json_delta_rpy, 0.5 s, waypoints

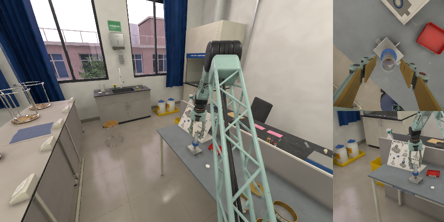R 723 -499 182, 0 0 -100, -78 -63 0, 70. Camera 61 166 829, 80 -44 -41, -48 -88 0

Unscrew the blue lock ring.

{"arm": {"position": {"x": -0.3, "y": 0.3, "z": -77.7}, "rotation": {"roll": 0.2, "pitch": 0.0, "yaw": -29.5}}}
